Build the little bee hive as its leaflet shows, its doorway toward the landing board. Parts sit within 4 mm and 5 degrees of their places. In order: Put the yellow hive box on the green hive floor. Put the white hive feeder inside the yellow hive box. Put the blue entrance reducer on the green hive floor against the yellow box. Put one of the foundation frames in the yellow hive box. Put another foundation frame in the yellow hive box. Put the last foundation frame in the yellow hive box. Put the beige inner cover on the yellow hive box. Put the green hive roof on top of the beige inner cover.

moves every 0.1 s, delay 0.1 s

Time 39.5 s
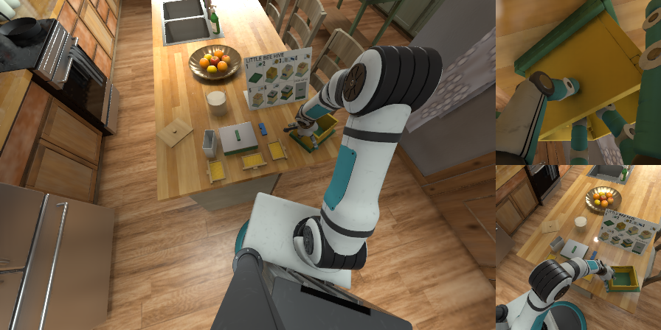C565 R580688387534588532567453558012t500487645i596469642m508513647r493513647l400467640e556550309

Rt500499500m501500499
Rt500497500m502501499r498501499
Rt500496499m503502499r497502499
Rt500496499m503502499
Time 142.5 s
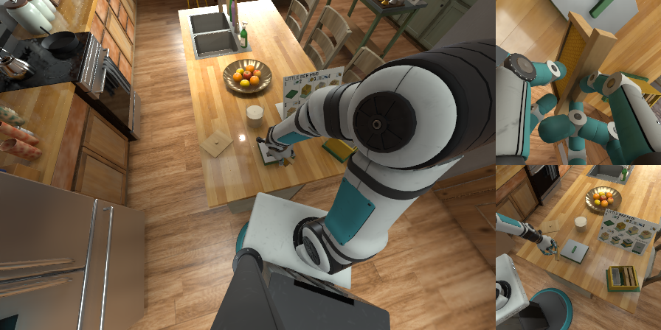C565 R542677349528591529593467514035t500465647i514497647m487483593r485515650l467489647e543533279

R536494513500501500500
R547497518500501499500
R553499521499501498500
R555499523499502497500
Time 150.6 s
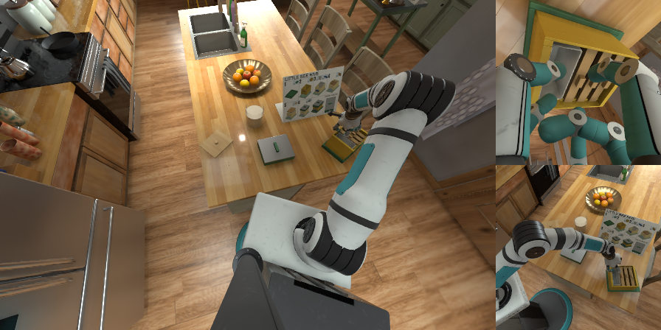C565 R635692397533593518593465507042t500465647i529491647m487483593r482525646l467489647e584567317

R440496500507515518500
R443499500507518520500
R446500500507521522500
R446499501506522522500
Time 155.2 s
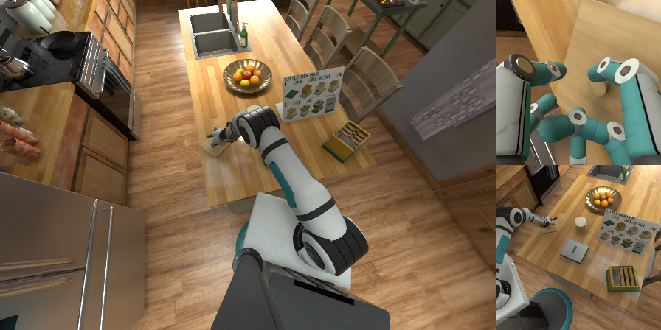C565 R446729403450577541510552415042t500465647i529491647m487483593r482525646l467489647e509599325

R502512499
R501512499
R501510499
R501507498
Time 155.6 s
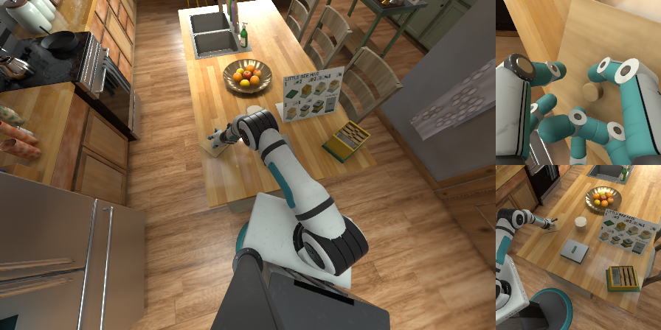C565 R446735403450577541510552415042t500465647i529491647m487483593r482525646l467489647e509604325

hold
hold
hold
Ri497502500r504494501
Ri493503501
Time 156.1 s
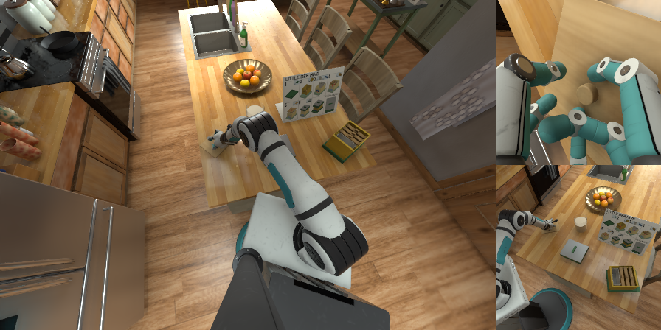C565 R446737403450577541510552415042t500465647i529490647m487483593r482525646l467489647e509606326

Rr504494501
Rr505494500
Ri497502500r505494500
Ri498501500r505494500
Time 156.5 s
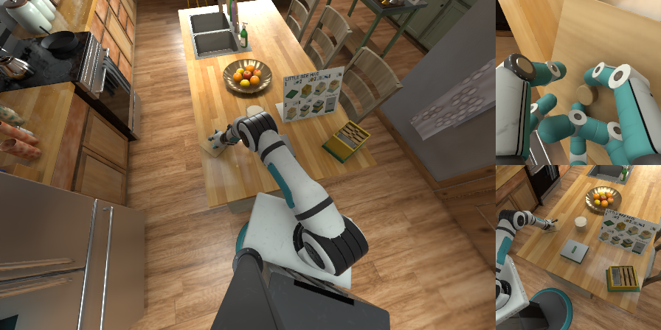C565 R446737403450577541510552415037t500465647i522493648m487483593r486519648l467489647e509606326

Rr505493499
Rr505493499
Ri499501500r505493498
Rr506492497
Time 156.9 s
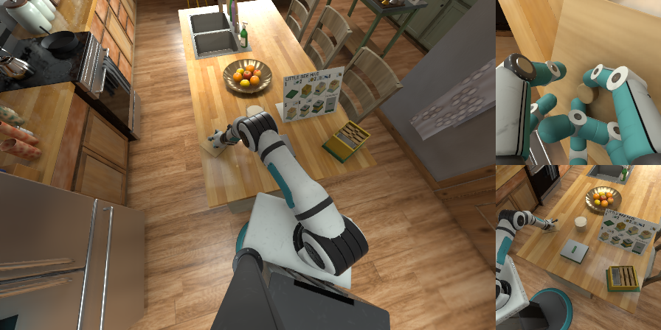C565 R446737403450577541510552415032t500465647i521493648m487483593r491513648l467489647e509606326

Rr508490495
Rr508490493
Rr507492494
R501494498r505496496
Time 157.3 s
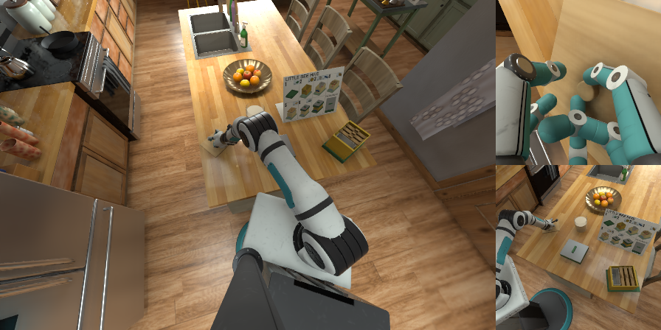C565 R446737403450577541510552415029t500465647i523491649m487483593r492509648l467489647e509606326

R501489498
R501482498r497507503
R501477498r496506503
R501481498r496505502
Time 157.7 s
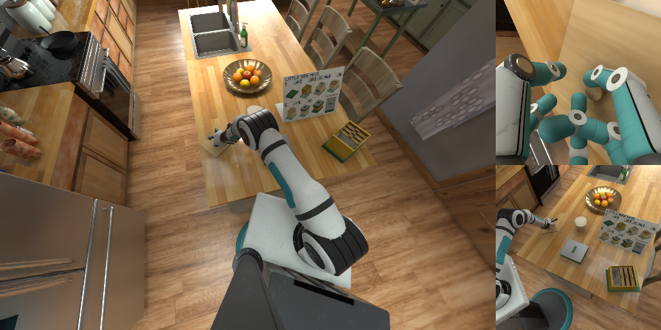C565 R446732403450577541510552415026t500465647i521494648m487483593r497506644l467489647e509601325

R501488498
R500493499r499500500
hold
hold
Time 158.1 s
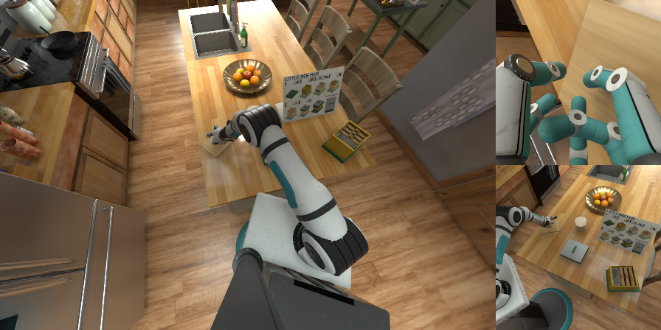C565 R446727403450577541510552415030t500465647i520494648m487483593r493510646l467489647e509597324

hold
hold
Re500502499
R501498498e500503498
Re500503497
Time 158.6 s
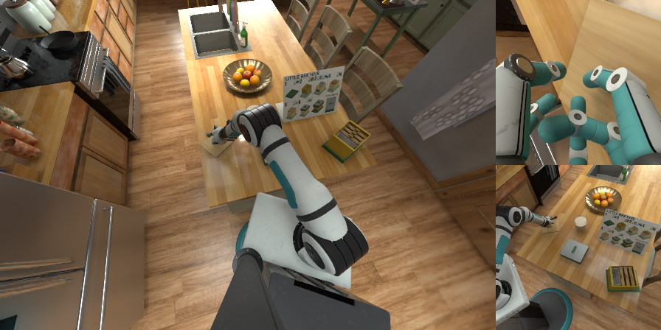C565 R446725403450577541510552415030t500465647i520494648m487483593r492510647l467489647e510595324

Re501503497
Re501504497
Re501504496
Re501505496
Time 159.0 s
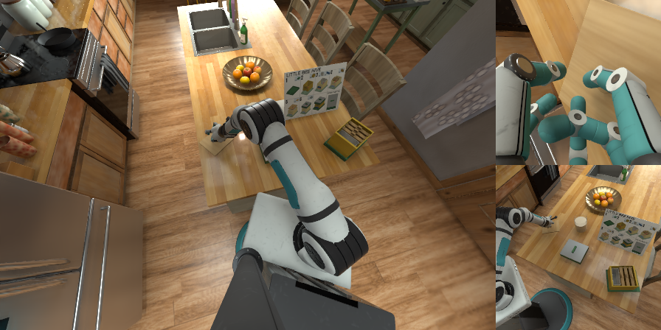C565 R446718403450577541510552415030t500465647i520494648m487483593r492510647l467489647e510590323

Re502505496
Re502506495
Re502506495
Re502506495
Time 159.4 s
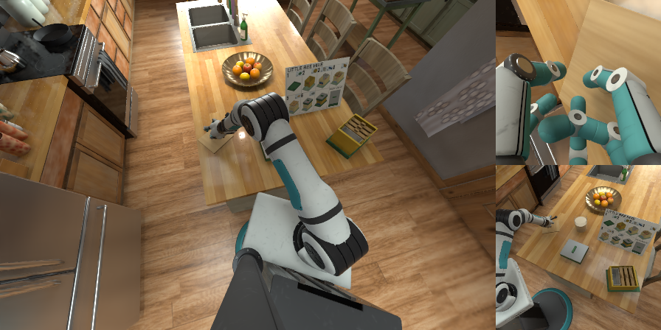C565 R446710403450577541510552415030t500465647i520494648m487483593r492510647l467489647e511583321

Re502507495
R501499498e502507495
Re501506496
Re501505498
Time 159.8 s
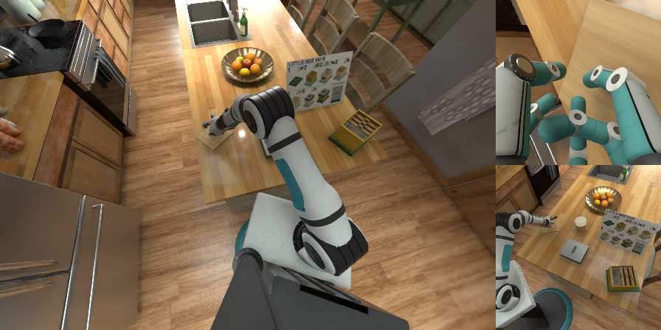C565 R446702403451577541510552415030t500465647i520494648m487483593r492510647l467489647e513577319

hold
R501500498e499504500
hold
hold
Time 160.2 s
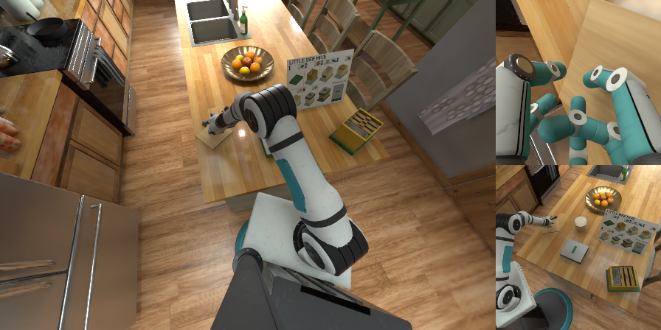C565 R446699403450577541510552415030t500465647i520494648m487483593r492510647l467489647e513576318

hold
hold
R501494498500500501500t500506500i551483504m517523542r491513500l440481496
R502490499500498503500t500503500i589470484m530541553r489516500l427476488
R504493500498492505500t500499500m530541546r488517500
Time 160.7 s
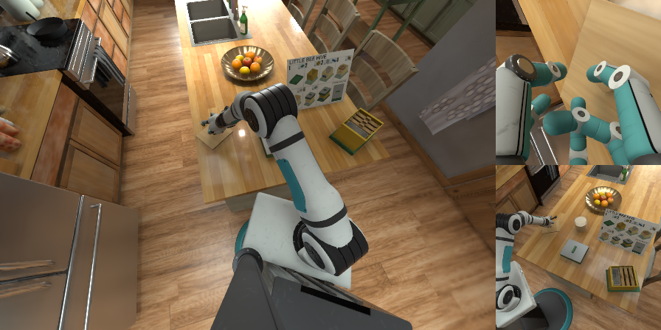C565 R446698403449576541510552415027t500468647i540487654m492488612r489514647l443481652e514575318

R504499500496485505500
R504502500497478501500i519494487m512516506l487496491
R503503500499473497500i509497492l490497492
R501503500500471493500
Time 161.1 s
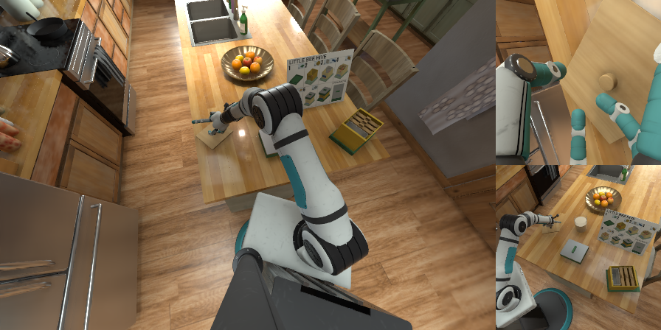C565 R447698403438576522531549418051t500466647i608465633m518525646r480528647l394465635e518578322

R501503500501471490500
R501503500502473486500
R500503499503474483500
R499502499504476481500
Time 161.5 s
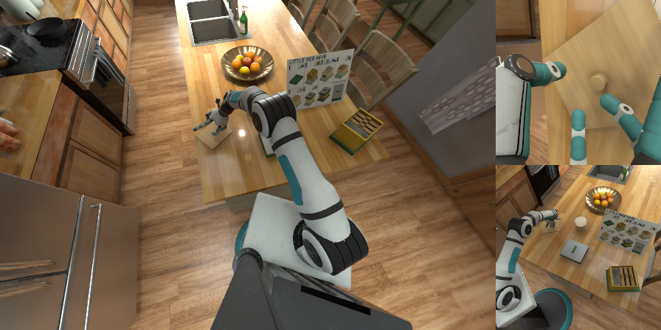C565 R447700403449586499570541441053t500465647i612463629m521528646r480528647l388463630e518589326

R499502499505479479500
R499501498506482479500
R499501498507485480500
R499501499506489482500
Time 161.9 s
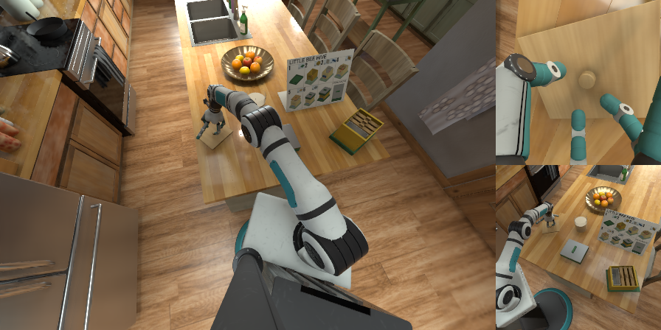C565 R448702403479598494593518469053t500465647i612463629m521528646r479528647l388463630e510599325

R500502498505492486500
R500502497504495490500
R500501498503498494500
R500500498
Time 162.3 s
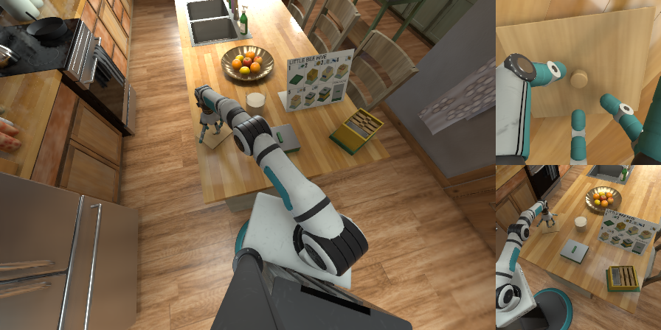C565 R448703403499600500598501480053t500465647i612463629m521528646r479528647l388463630e505607323

hold
R501499498500499500500
hold
R501499498500500500500
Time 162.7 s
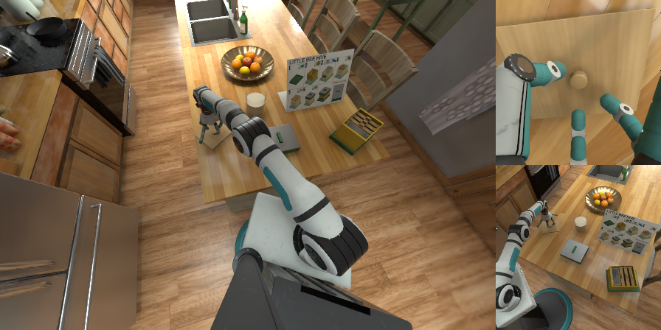C565 R448703403500600500598500481053t500465647i612463629m521528646r479528647l388463630e504608323

hold
Rt500502500m499500501r501499500
R502502498t500506500m497497501r503496500
R502507497m497497500
R501511497t500506500m497495500r503496500
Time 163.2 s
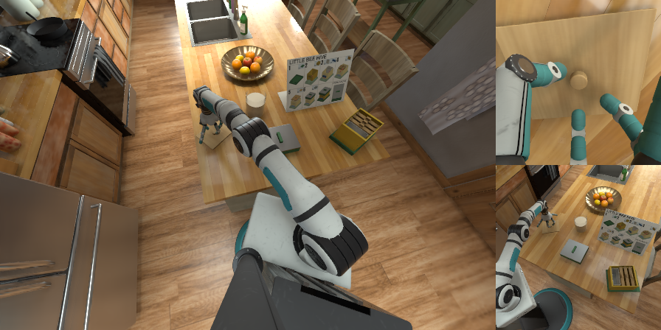C565 R448704403500600500598500481051t500467647i612463629m520528647r480527647l388463630e504609323

R501513498t500506500m496495500r503496500
R501511498500500500500t500506500r503496500
R501506499t500506500m496495500r503496500
R501503498t500506500m496495500r503495500
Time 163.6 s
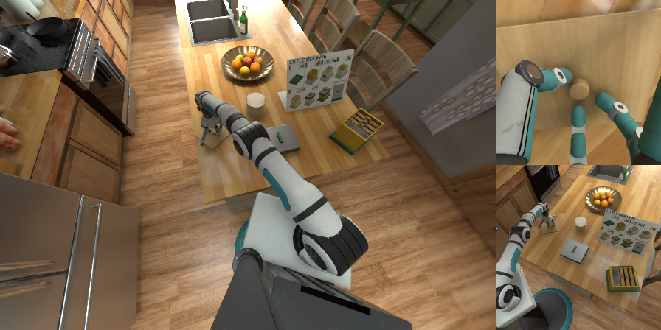C565 R448710403500600500598500481038t500475647i612463629m516522647r484523647l388463630e504614323

Rt500506500m497495500r503495500
Rt500506500m497495500r503495500
Rt500506500m496495500r504495500
Rt500502500m496495500r504495500
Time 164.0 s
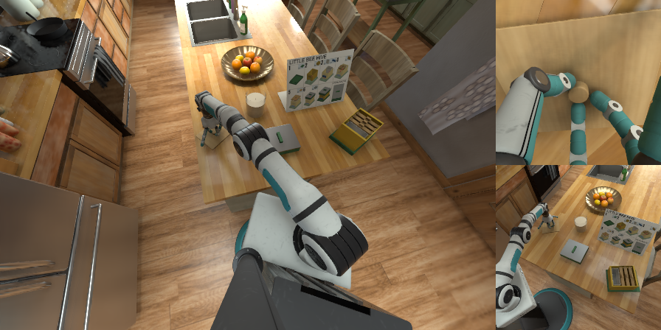C565 R448711403500600500598500481025t500482647i612463629m513517647r487517647l388463630e503615323

Rt500500499m498497499r504495499
Rt500511494i499500501m494492495r506492495l502501501
Rt500523486i497501503m489485489r511486489l504502504
Rt500531478i495502504m484479482r515480482l506502505
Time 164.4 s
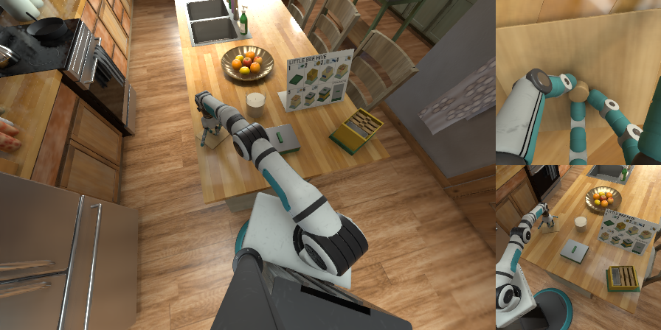C565 R448711403500600500598500481019t500483647i612463629m511514647r489514647l389464630e503615323

Ri494502505r515480483l506502505
Rt500528479i494502505l506502505
R502498498t500528480i494502505l506502505
R502494498i494502504l506502504
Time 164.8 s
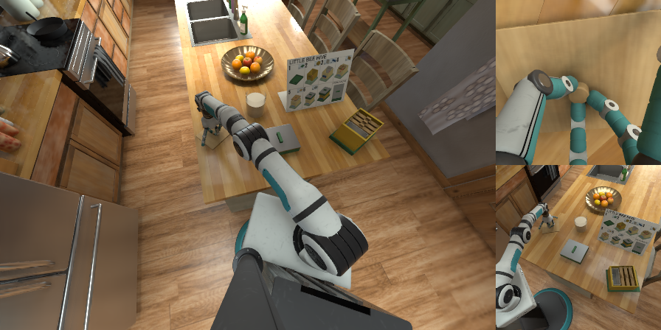C565 R448711403500600500598500481017t500485646i606465634m510514646r489514646l395466636e503615323

R501488498i494502504l506502504
R501480498i494502504l506502504
R501476498i494502504l507502504
R501479499
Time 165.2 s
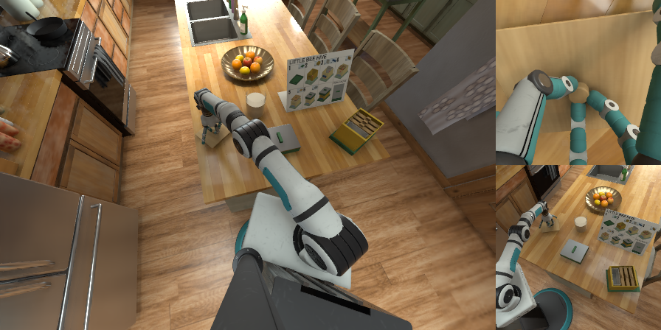C565 R448705403500600500598500481017t500485646i599468639m510514646r489514646l402468641e504611323

R501487498i494502503m486479483
R502493498i494502503l504501502
R501496498
hold
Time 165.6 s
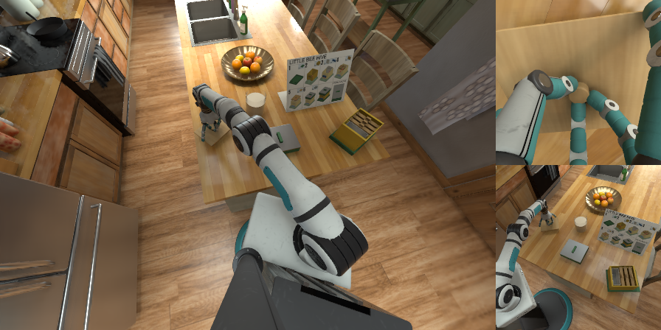C565 R448701403500600500598500481017t500485646i592470643m510514646r490514646l408470644e504606322

Ri497501502l502501501
hold
hold
R502492498
R504484498
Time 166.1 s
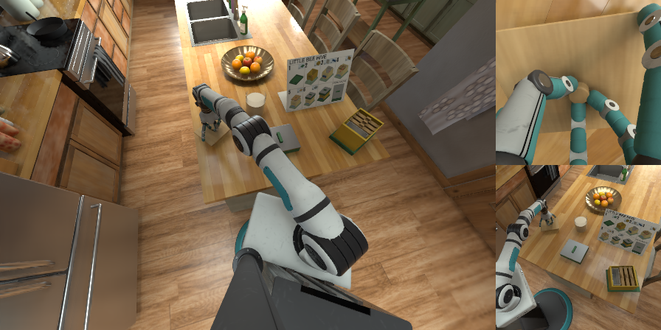C565 R448701403500600500598500481017t500485646i589471645m510514646r490514646l410471645e504606322

R509474498
R516467498
R528464497
R538465497
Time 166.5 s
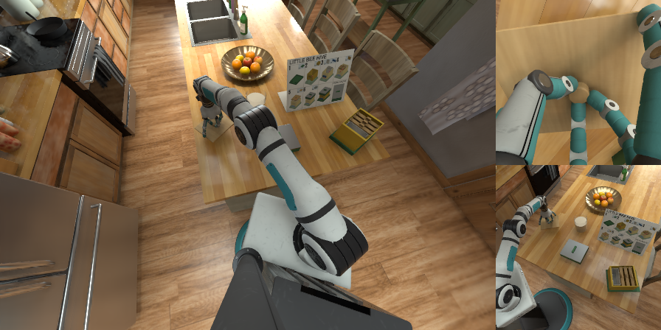C565 R453689403500600500598500481017t500485646i589471645m510514646r490514646l410471645e506595322

R547468497500501500500
R552472497
R556477497499501499500
R557481497499502499500
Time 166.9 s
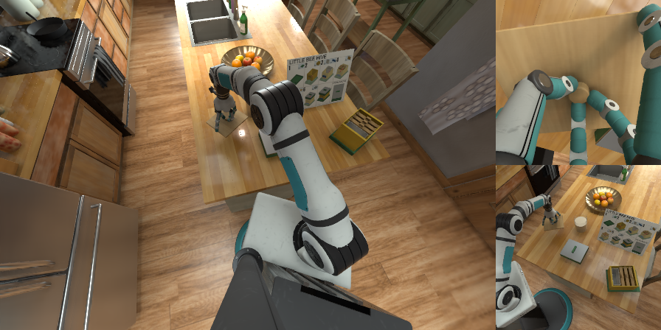C565 R474676402500600501598501480017t500485646i589471645m510514646r490514646l410471645e517574319

R558484497500502500500
R558486497500502500500
R559488497
R559489497500501499500t500527481r514479484l501500500
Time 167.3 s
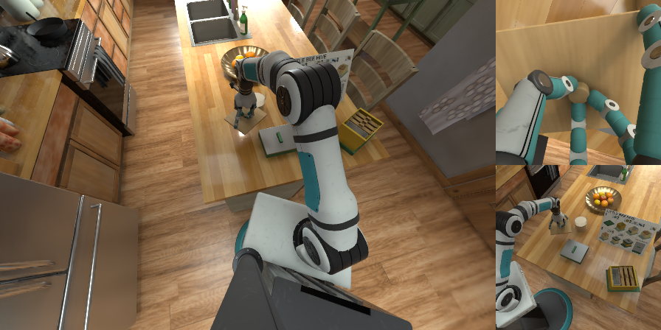C565 R500670401499600500597501477017t500485646i589471645m510514646r490514646l410471645e529562316

R559490497500502499500
R559492497
R560493497500502499500
R560493497
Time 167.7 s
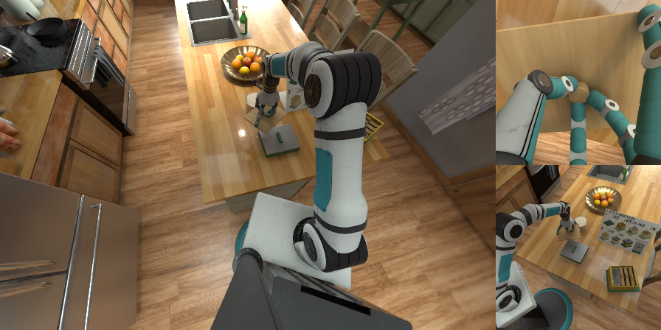C565 R526667401500600500597500475017t500485646i589471645m510514646r490514646l411471645e541555313

R559494497500501500500
R559495496500502500500
R559495497
R560496497500501499500
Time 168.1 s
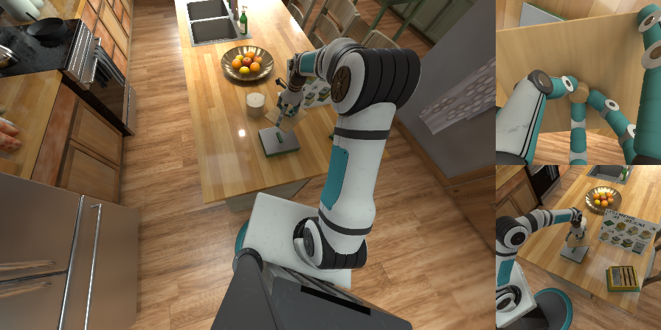C565 R552665400500600501596500472017t500485646i589471645m510514646r490514646l411471645e552552311

R560497497500502499500
R560498497
R559498497500501500500
R559498497500502500500
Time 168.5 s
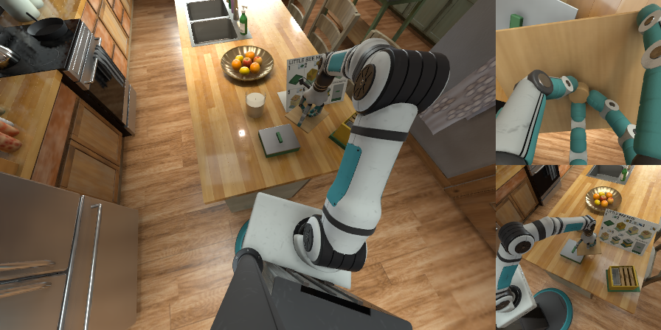C565 R579664399500600500596500470017t500485646i589471645m510514646r490514646l411471645e562552311

R560498497
R560498497500501499500
R559498496500502499500
R559499496
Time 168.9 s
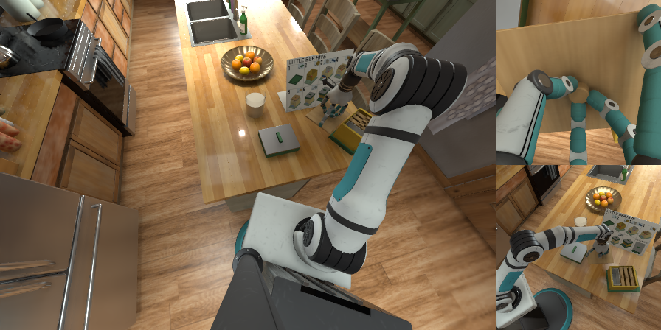C565 R605664399500600500595500468017t500485646i589471645m510514646r490514646l411471645e573556312

R560499497501501500500
R560500497501501500500
R559502497500501499500
R557505497500501499500
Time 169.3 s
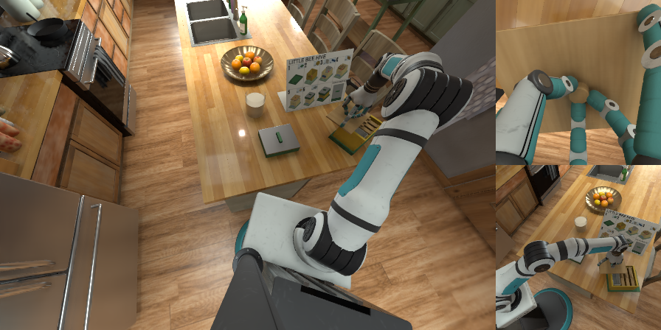C565 R632664398500600501594501466017t500485646i589471645m510514646r490514646l411471645e585563313

R552508497
R544512497
R530516498
R518519498500501499500r513478484
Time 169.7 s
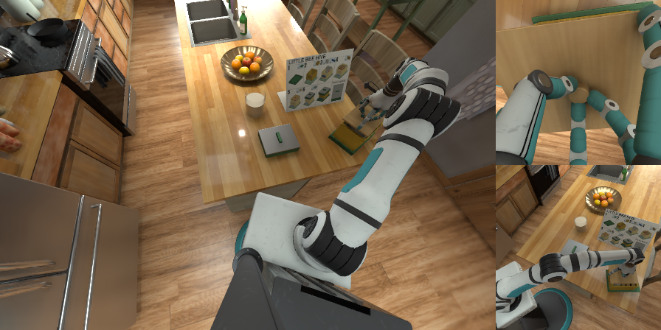C565 R653669397500600500594500466017t500485646i589471645m510514646r490514646l411471645e597577316

R507515499
R501509499
R499503499
hold
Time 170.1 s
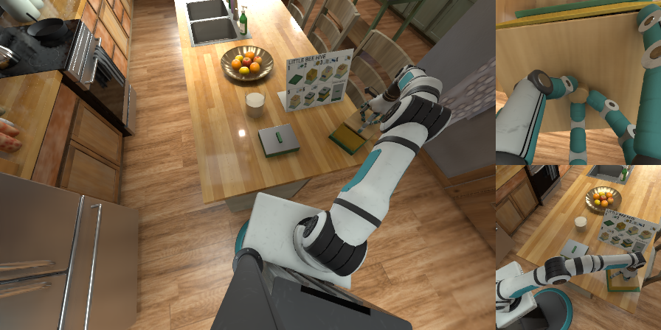C565 R657676397500600500594500465017t500485646i589471645m510514646r489514646l411471645e600583317

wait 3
R499499499
R498499499
hold
hold
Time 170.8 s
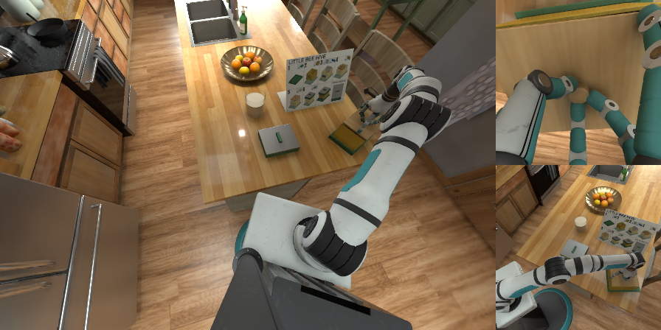C565 R656676397500600500594500465017t500485646i589471645m510514646r489514646l411471645e600583317

hold
R500500500500499500500
R499501501500498500500
R499502501m486479484r514479483
R499502500
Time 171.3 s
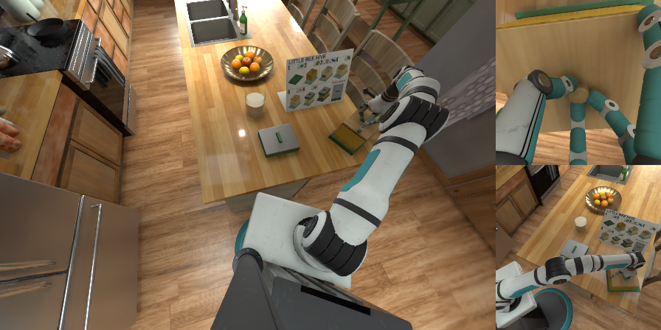C565 R656677398500600500594500466017t500485646i589471645m510514646r489514646l411471645e600584317

R500502499
R500502499
hold
hold
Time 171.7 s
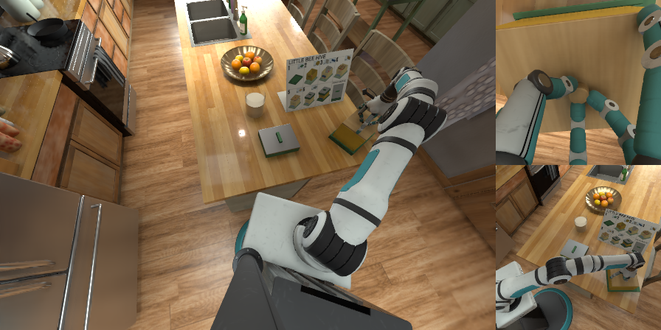C565 R656678398500600500594500466017t500485646i589471645m510514646r489514646l411471645e600585318

hold
R499500499t500515492m493489493r508488493
Rt500500501m500499500r500499500
Rt500499500m500501500r500501500
hold
Rt500499499m500500499r500500499
Rm501500499r499500499
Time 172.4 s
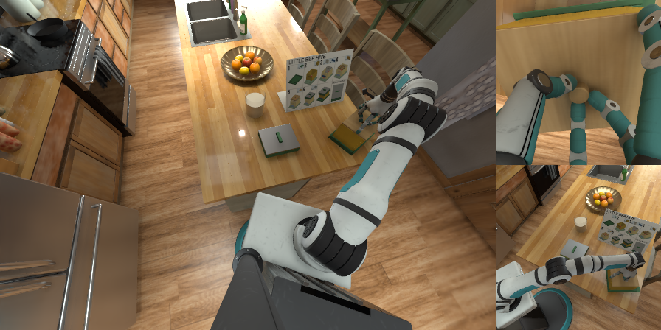C565 R656678398500600500594500466021t500483647i589471645m511516647r488516647l411471645e600585318

Rt500495499i502500499m503503499r497504499l498499499
Rt500491500i512496493m505506500r496506500l488496494
Rt500489500i513496492m505506500r496507500l487496492
Rt500491501i513496492m503504501r497505501l484495490
Rt500493501i511496492m502503501l488496491
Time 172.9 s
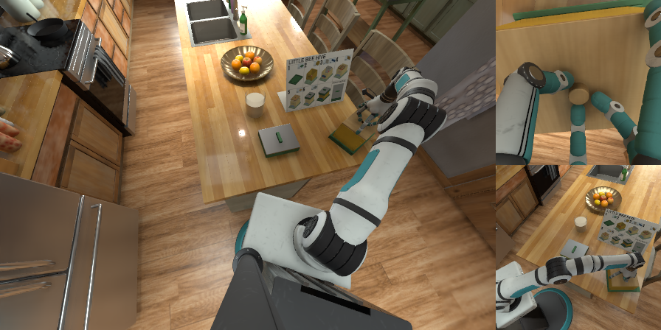C565 R656678398500600500594500466033t500477646i597468641m514520646r485520646l402468641e600585318

Rt500498501i512496491l488496491
R500499499t500509497i507498495m496494497r504494497l496499496
R500498499t500520491i499500501m490486492r510487492l501500500
R500497499t500528483i494502505m485480486r515480486l506502505
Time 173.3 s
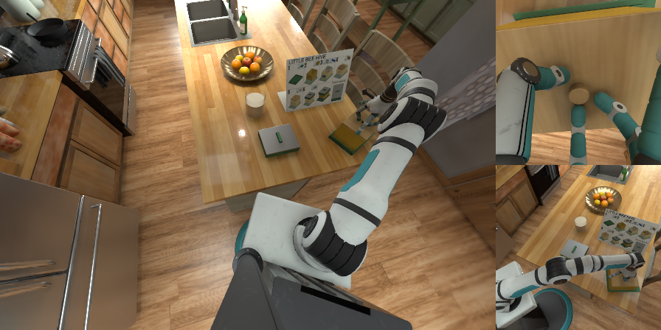C565 R656678398500600500594500466037t500473646i610464631m515521646r484522646l390464631e600585318

R500496499t500520488m488484490r512484490l506502505
R499497498t500508496i494502505m494492495r506491495l506502505
Rt500505498i494502504m496495498r504494498l506502505
R499499499t500501500i494502504m498499499r502498499l506502504
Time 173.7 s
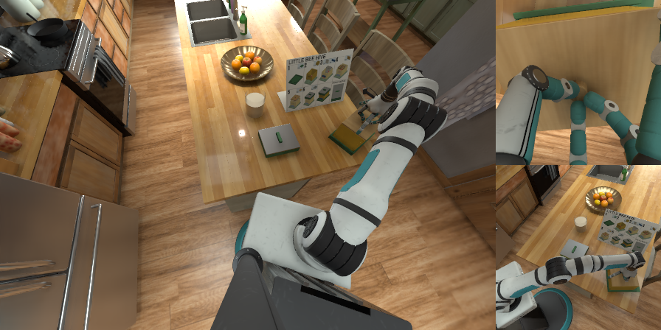C565 R656677398500600500594500466011t500488640i604466636m509511641r491512641l395466636e600584318

Rt500497502i494502504m500501501r500501501l506502504
Rt500495503i493502504m502504502r498503502l505502503
Rt500493504i493502504m503505503r497504503l506502503
Rt500494503
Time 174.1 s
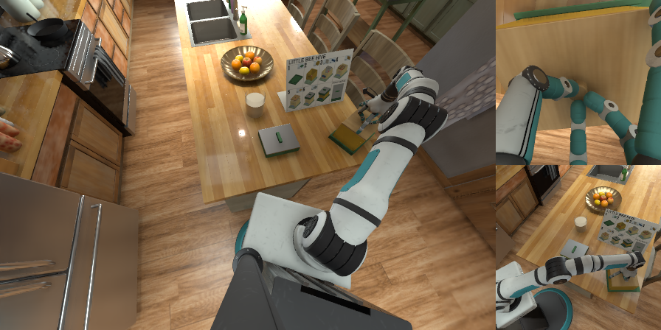C565 R656677398500600500594500466013t500486641i597468641m509512642r491513642l402468641e600584318

R500496499t500495502i500501500m503504502r497504502l501500501
R500490499t500492502i509497495m505506502r496506502l492497495
R494485498501499500500t500488502i513496492m507510502r493509502l487496491
R485484497500498500500t500488502i513496491m507510502r493509502l487496491
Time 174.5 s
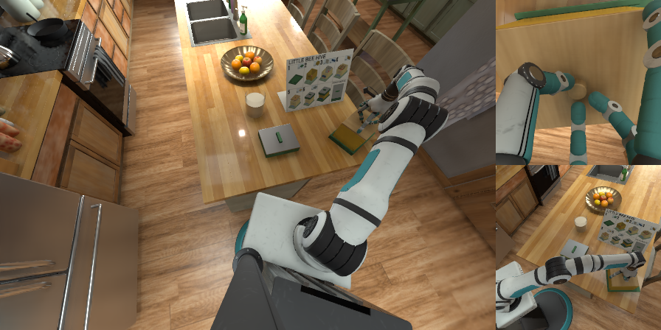C565 R656675398501600500594500467027t500479645i595469642m512517645r487517645l404469642e600584317

R471486496499497501500i510497492m505507501r495507501l488496491
R456492496498495501500i508497493l492497493
R445496495498494501500t500499500i506498494
R440498494500493500500
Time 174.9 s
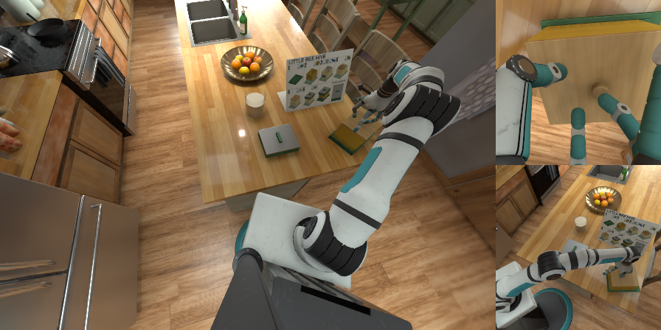C565 R644670397500600499596500471049t500467647i609465633m519526647r481526647l389464631e593573316

R438500493501493500500l497499497
R438500493502492500500
R439501493502492500500i501500500
R439502493503492500500
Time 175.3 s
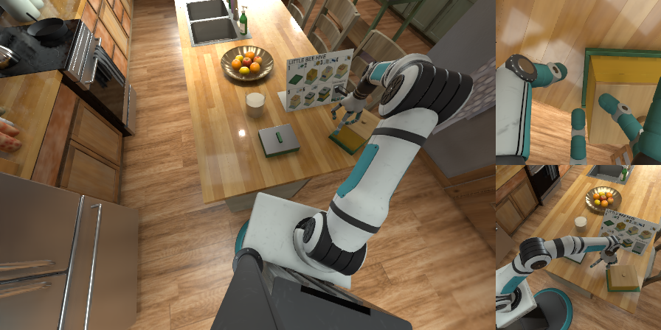C565 R617670395500600501598500483050t500467647i612464629m519527647r480527647l390464631e580559312

R439504493503491500500
R440505493503490499500
R440506493504490500500
R440508493504490500500
